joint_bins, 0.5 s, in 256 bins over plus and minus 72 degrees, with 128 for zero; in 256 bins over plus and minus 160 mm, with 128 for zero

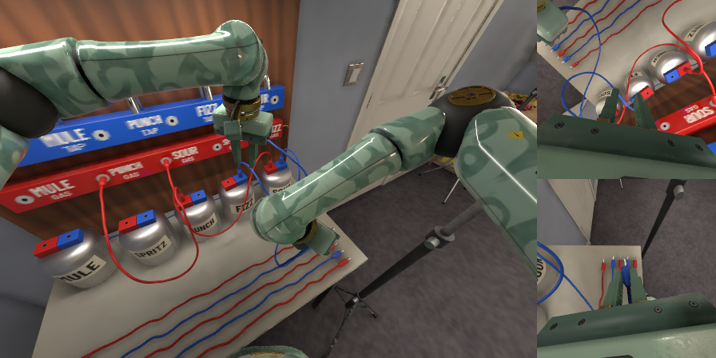R joints 106 10 -116 122 132 -134 29, 359 -144 213, 28 -61 -75, -79 -59 18, 14. L joints 112 16 -94 88 140 -114 90, 480 49 348, 5 6 -100, 32 95 7, 27. Torso joints 374. Base. Camera 136 -1 615, 72 -1 -69, -2 -100 0

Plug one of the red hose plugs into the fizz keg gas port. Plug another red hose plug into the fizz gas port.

130 138 151 132 123 118 101 0 119 148 119 164 139 126 122 63 128 128 128 128
